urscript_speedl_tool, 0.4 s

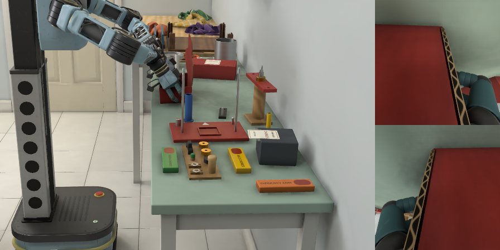R -4 632 1962, 57 82 -4, -4 7 100, 4, tips 19 -8 107, 19 12 106, -19 11 108, -19 -8 107. L -22 632 2179, 57 81 13, -13 -7 99, 3, tips 19 7 108, 19 -12 105, -19 -12 107, -19 7 108. Base. Camera 644, 1 35 94, 100 -2 0

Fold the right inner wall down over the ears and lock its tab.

speedl(in_tool([-0.039, -0.078, 0.036, 0.00, 0.00, 0.00]), a=5) # right
rq_move(255) # right
set_thumb([0.000, 0.005, -0.005]) # right
set_index([0.000, -0.009, -0.007]) # right
set_middle([0.000, -0.010, -0.009]) # right
set_ring([0.000, 0.010, -0.009]) # right
speedl(in_tool([-0.040, -0.082, 0.020, 0.00, 0.00, 0.00]), a=5) # left
rq_move(255) # left
set_thumb([0.000, 0.000, 0.000]) # left
set_index([0.000, -0.003, 0.003]) # left
set_middle([0.000, 0.000, 0.000]) # left
set_ring([0.000, 0.000, 0.000]) # left
set_base([0.000, 0.000, 0.000])
